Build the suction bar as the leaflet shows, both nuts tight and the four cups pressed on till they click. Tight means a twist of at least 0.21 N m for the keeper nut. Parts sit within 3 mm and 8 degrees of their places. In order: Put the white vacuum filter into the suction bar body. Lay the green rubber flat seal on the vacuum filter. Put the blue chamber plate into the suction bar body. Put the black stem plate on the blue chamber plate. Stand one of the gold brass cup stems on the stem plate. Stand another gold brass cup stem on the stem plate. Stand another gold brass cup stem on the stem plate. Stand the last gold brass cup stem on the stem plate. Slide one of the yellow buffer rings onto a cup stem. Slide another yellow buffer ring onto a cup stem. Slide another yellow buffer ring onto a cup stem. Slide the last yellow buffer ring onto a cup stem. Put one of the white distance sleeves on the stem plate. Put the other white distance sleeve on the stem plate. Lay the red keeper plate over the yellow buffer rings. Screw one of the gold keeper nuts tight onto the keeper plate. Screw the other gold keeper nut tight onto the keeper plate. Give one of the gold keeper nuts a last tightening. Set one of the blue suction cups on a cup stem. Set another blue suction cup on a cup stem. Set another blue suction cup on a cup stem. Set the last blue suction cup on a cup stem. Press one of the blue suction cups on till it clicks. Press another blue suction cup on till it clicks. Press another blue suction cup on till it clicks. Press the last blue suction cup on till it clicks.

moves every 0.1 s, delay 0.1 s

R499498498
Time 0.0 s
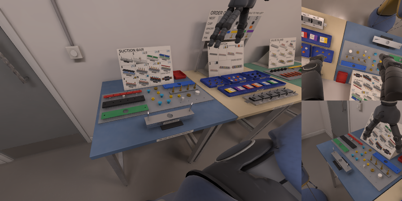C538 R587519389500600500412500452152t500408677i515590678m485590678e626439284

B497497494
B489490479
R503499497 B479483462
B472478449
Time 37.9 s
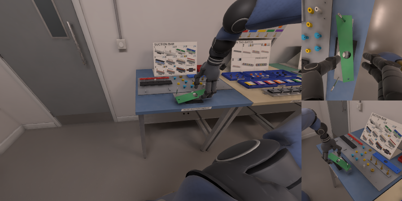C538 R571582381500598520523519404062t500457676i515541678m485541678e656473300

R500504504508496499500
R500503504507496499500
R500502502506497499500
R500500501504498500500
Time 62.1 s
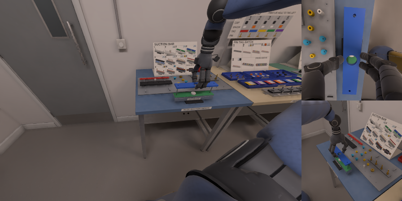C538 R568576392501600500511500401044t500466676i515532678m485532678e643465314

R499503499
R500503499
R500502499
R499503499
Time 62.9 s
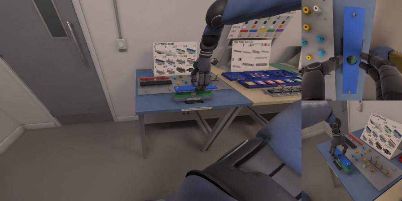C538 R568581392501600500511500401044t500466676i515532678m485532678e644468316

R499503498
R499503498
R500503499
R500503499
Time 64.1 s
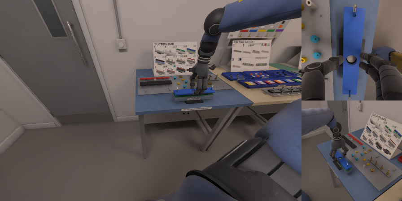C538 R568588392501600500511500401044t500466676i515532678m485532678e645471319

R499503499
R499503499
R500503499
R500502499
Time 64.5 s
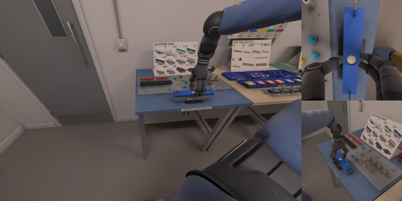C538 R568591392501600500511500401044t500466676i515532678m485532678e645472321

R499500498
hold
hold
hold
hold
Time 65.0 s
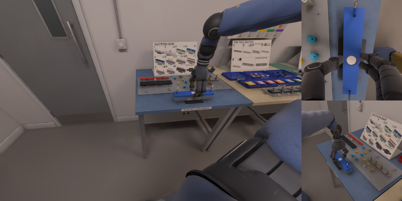C538 R568592392500600500511500401044t500466676i515532678m485532678e646473321

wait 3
R500498499t500519494i500485496m500485496
Rt500504499i500496499m500496499
Rt500499500i500501500m500501500
Rt500498500i500502500m500502500
R499497499t500497500i500503500m500503500
R499495499t500500499i500501500m500501500
R499490500t500496500i500505500m500505500
R497485501
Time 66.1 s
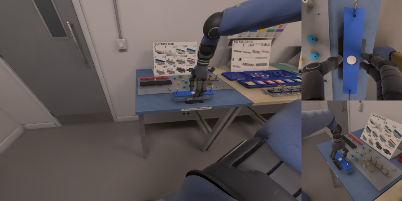C538 R568591392500600500511500401050t500462676i515535678m485535678e645473321

R490485507
R481489514i500502500
R472494523
R466497528
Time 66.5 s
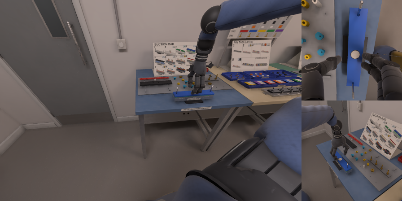C538 R564586396501600500511500401058t500459676i515539678m485539678e640469323

R462499531
R461499533
R460500534
R460502533
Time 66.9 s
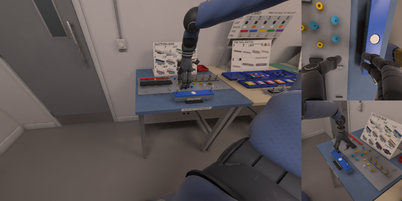C538 R548586410501600499511499401058t500459676i515540678m485540678e623463337

R460503533
R461502533
R460502533e471517536
R462503531e481530540
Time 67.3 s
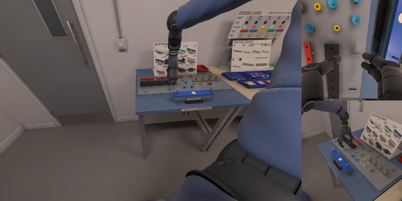C539 R529588426501600499511499401058t500459676i515540678m485540678e601463355

R468505528e484529535
R474504522e486525528
R482504513e491519519
R491506506
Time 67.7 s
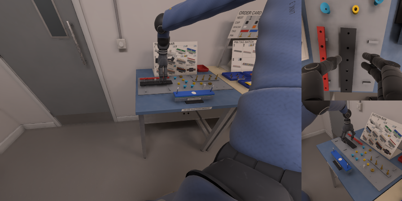C539 R517590436501600499511499401058t500459676i515540678m485540678e595471365

R496504502
hold
hold
hold
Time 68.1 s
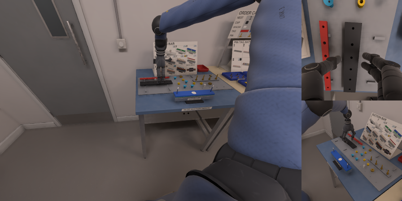C539 R514592438500600500511500401058t500459676i515540678m485540678e593473367

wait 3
R500500499
R500504499
R500509499
R500513499t500504500i500496500m500496500
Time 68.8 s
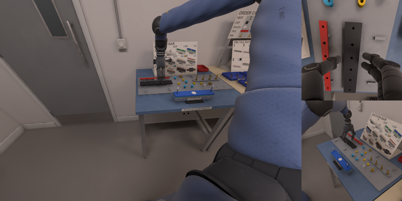C539 R514593439500600500511500401058t500459676i515540678m485540678e594474368

R500512499i500495500m500495500
R500507499t500504500i500495500m500495500
R500502498t500504500i500495500m500495500
Rt500504500i500495500m500495500
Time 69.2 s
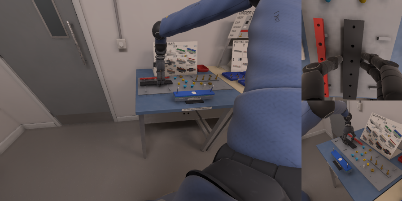C539 R514598439500600500511500401051t500462676i515536678m485536678e594476369

Rt500501500i500495500m500501500
Rt500509498i500493498m500493498
Rt500520494i500486496m500485496
Rt500529490i500479493m500478493
Rm500479494
Ri500478494m500478494
hold
R500494498
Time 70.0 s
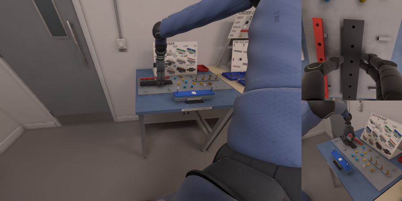C539 R514599438500600500511500401044t500466676i515532678m485532678e594476369

R501489498
R505483494
R511480489
R521480482
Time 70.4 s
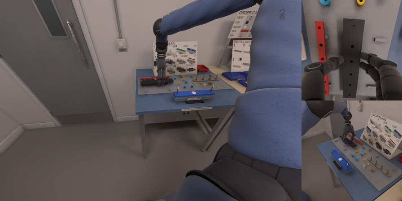C539 R516595437500600500511500401044t500466676i515532678m485532678e595475367

R530482476e536502483
R535483472
R538483469
R538483468
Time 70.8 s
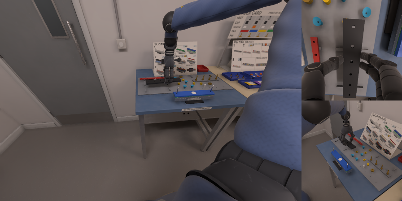C539 R532587425500600501511501401044t500466676i515532678m485532678e614474356

R538482468
R539482468
R540482468e542515473
R539483468
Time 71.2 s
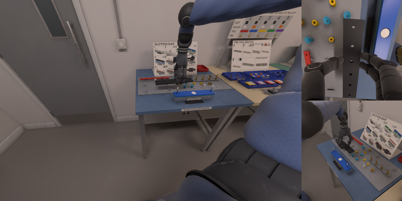C539 R547581414500600501511501401044t500466676i515532678m485532678e628476346

R538483469
R534485472e530512473
R530487475e523503471
R527489477e516493469
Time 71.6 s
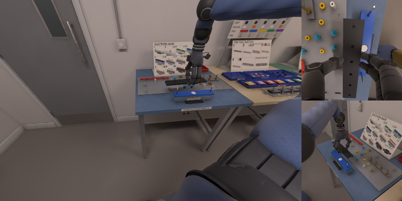C538 R562576402499600501511501401044t500466676i515532678m485532678e645483334

R526491478e511485465
R523495481e507483467
R516500487e504488477
R508503492e502494488
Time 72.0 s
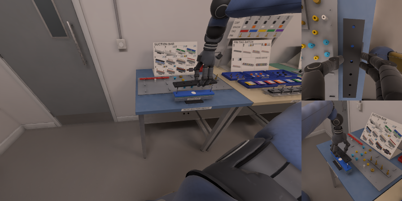C538 R573574394500600501511501401044t500466676i515532678m485532678e651478319

R503502496e502499496
Re502502499
hold
hold
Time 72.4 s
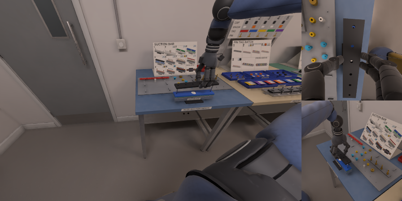C538 R575575393501600500511500401044t500466676i515532678m485532678e651476316

R499497499500500501500
hold
hold
hold
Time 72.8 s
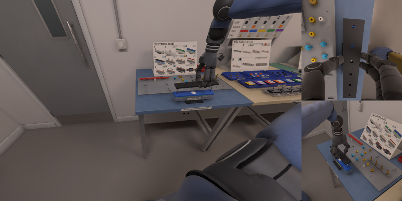C538 R574575393500600500511500401044t500466676i515532678m485532678e651477316

R500498498500500501500e502501498
R500500499500500503500e505502495
R500501499500500504500e505502493
R501502499e501498495
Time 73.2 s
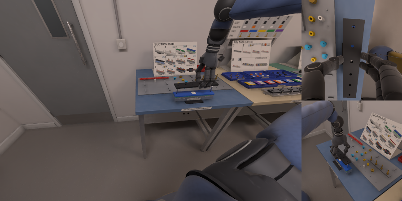C538 R574576393497600500511500401044t500466676i515532678m485532678e652476315

R500502499e497494496
R499502498e496493496
R500503498e496494496
R500502499e496494497
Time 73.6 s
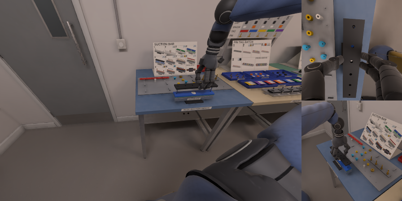C538 R575578393497600499511500401044t500466676i515532678m485532678e650473313

R500502499e498497499
R500503498e500501501
R500503498
R499503499
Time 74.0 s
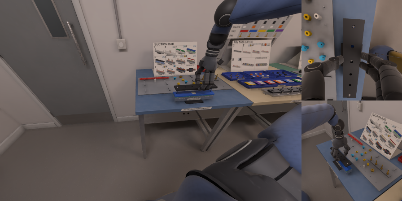C538 R575581393497600499511500401044t500466676i515532678m485532678e649470312

R499502499
R499503498
R499503498
R500503499
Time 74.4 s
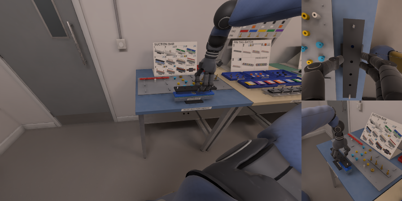C538 R575583393496600500511500401044t500466676i515532678m485532678e649472312

R500503499
R499503499
R499502498
R500502498
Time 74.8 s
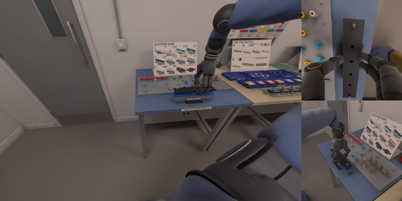C538 R575585393496600499511500401044t500466676i515532678m485532678e650473313

R500502499
R500503499
R499503499
R499503499
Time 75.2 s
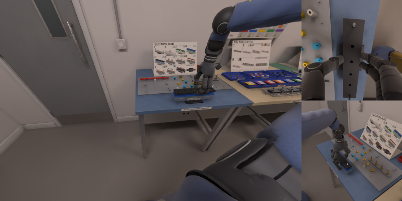C538 R575588393496600500511500401044t500466676i515532678m485532678e650474314

R500502499
R500502498
R499501498
R499500499
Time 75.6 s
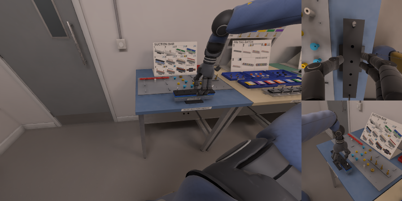C538 R575590393496600500511500401044t500466676i515532678m485532678e651475315

R500497499
hold
R499498499
hold
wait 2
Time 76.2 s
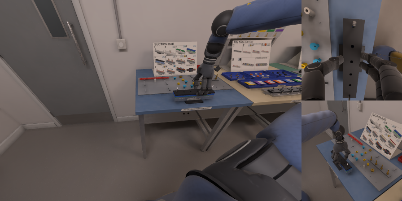C538 R575590393496600499511500401044t500466676i515532678m485533678e651476315

Rt500522493i500483495m500482494
Rt500509498i500493499m500493499
Rt500499500i500501500m500501500
Rt500498500i500502500m500502500
Rt500497500i500503500m500503500
R500496499t500497500i500504500m500504500
R500491499t500494500i500507500m500507500
R499486499
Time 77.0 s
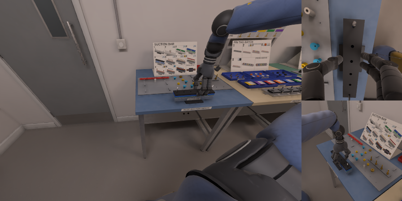C538 R575589393496600500511500401051t500462676i515536678m485536678e651476315

R499482498
R500482498
R500488499
hold
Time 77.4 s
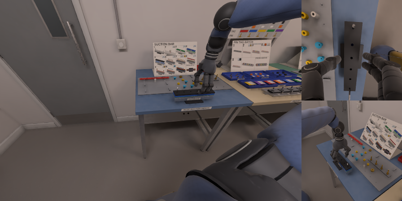C538 R575583393496600500511500401061t500457676i515541678m485541678e650472312

hold
hold
hold
Rt500492503i500507502m500507502
Rt500478505i500519504m500523504
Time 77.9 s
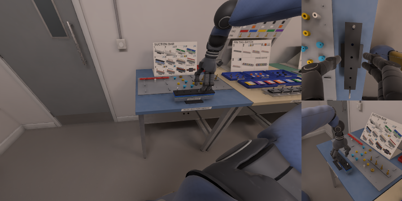C538 R575582393496600500511500401062t500457676i515541678m485542678e649472312

Rt500466503i500536502m500533502
Rt500464498i500536499m500539497
Rt500473496m500527496
Ri500516497m500515497
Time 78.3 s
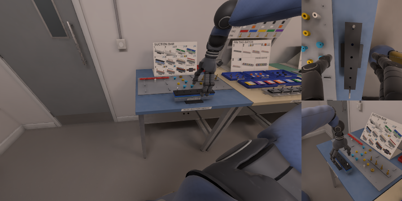C538 R575582393496600500511500401129t500423680i515575681m485575681e650472312

Rt500493498
hold
Rt500503500i500496500m500496500
R500494500t500512500i500488500m500488500
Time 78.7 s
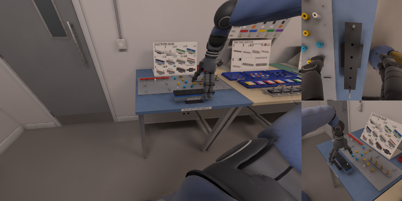C538 R575582393496600500511500401152t500408677i515591678m485590678e650472312

R502490502
R506488507t500510499i500490499m500490499
R511489512500500499500t500507499i500490499m500490499
R515490518t500506500i500489500m500489500
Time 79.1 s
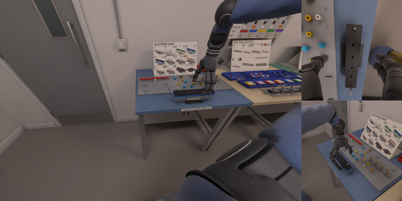C538 R576579395496600500511500401134t500421677i515578679m485577678e649471312

R518490522t500506500i500489500m500488500
R521490525t500507500i500488500m500488500
R523490527501500499500t500508500i500489500m500488500
R523490528t500508500i500488500m500488500
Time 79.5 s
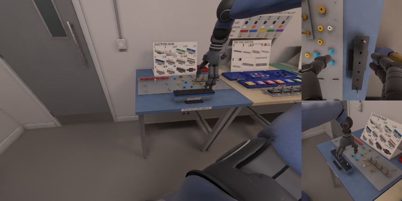C538 R584575405496600499511499401111t500429677i515563678m485563678e646468313

R523491529t500508500i500488500m500488500
R523495529t500509500i500488497m500488495
R523498529501500498500t500509500i500488491m500488490
R523503528t500510500i500487485m500486483
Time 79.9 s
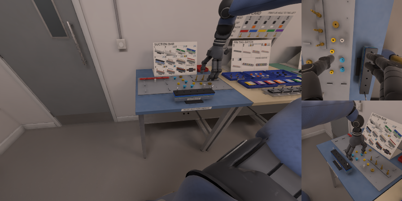C538 R594573418497600499511499401086t500439677i515548677m485547677e641466318

R523507527t500509500i500488486m500489487
R523510527t500511493i500490491m500490493
R523511528t500512488i500490496m500490498
R522510528t500512484i500490499m500487499
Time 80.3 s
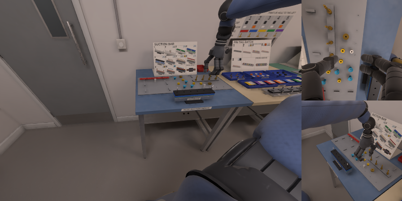C538 R604576431498600499511499401057t500452675i515532661m485531661e637467326

R522510527t500512488i500489500m500493500
R522510527502500498500t500509494i500495500m500495500
R521510527t500507498i500495500m500497500
R519509524t500505500
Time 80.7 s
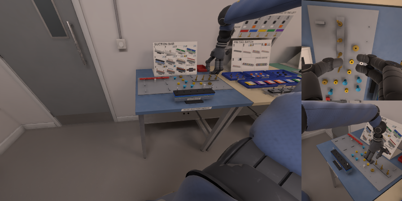C539 R614581444499600499511499401030t500468659i515521660m485521660e633470335

R517508521t500505500
R513508516501500499500t500507500
R509508511t500506500
R505507506t500506500
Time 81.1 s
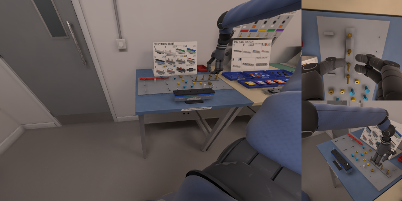C539 R622586453499600499511499401021t500475659i515518660m485519660e628473343

R503505502t500501499i500499499m500498499
R501501500t500502498i500497499m500497499
R500499499t500501500i500501500m500500501
Ri500501501m500501501
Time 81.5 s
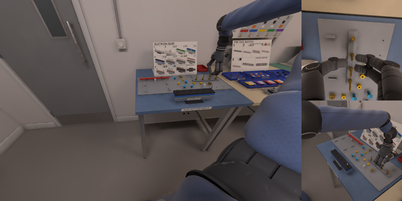C539 R623589456500600500511500401015t500479658i515517660m485517659e628475345

hold
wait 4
R500500500
R500504501
R500510500
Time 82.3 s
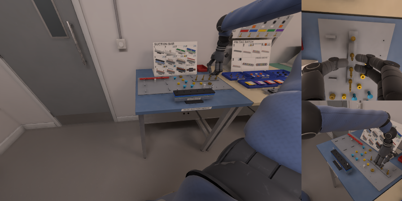C539 R624589456500600500511500401015t500480659i515518661m485518660e628475345

R500515499
R499518498
R499519498
R499517498
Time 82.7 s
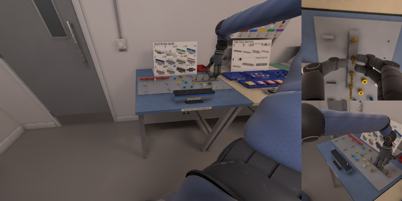C539 R624596456500600500511500401015t500480659i515518661m485518660e630479347

R499513498
R500507498
R500502499
hold
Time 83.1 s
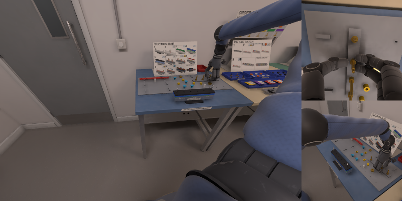C539 R623602456500600500511500401015t500480659i515518660m485518660e631482348

hold
R500500499t500505500i500495500m500495500
R500499499500501500500
Ri500495500m500495500
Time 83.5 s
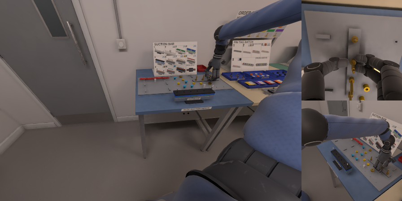C539 R623602456500600500511500401010t500483658i515516660m485516660e631482348

Rt500504500i500495500m500495500
R500499498501499500500t500498500i500495500
Rt500498500i500495500m500495500
Ri500495500m500495500
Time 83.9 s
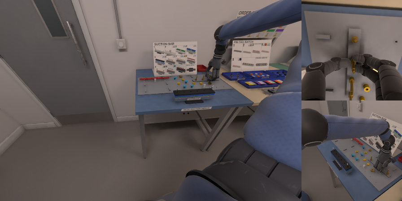C539 R624602456500600500511500401004t500484659i515511660m485511660e632482348

Rt500503499i500500499m500500499
Rt500505498i500499499m500500499
Rt500506498m500499499
Ri500498499m500498499
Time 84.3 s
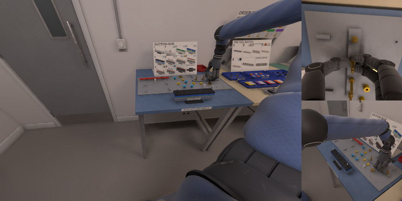C539 R624602456500600500511500401003t500485658i515510659m485510659e632482348

hold
Rm500497499
R500498499
R500496499
R499494499
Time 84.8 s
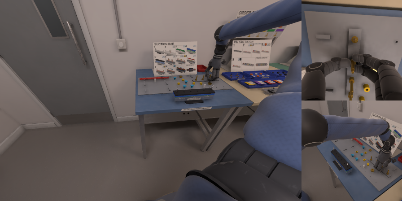C539 R624602456500600500511500401002t500486658i515510659m485510659e632482348

R499492498
R500493498
R500495498
hold
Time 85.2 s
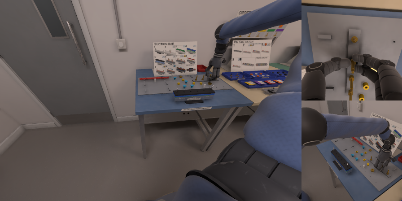C539 R624600456500600500511501401002t500486658i515510660m485510660e631481347

hold
R499495499
R499493499
R495494498
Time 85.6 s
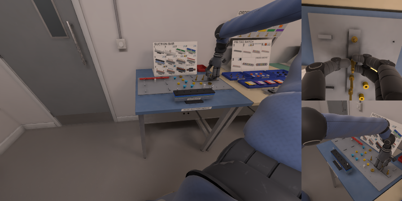C539 R623599456500600500511500401002t500486658i515510660m485510660e631480347

R491498497
R493503498
R497507499
hold
